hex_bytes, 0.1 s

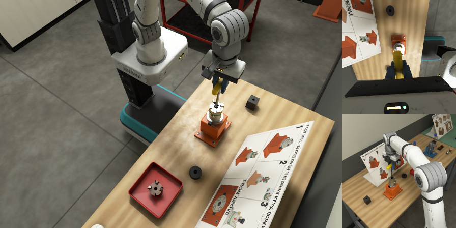R 112 578 462, 0 100 1, -84 0 54, 17. Base. Camera 864, -7 84 54, 100 8 0

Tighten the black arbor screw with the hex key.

8007FB800813802557FF2800800800
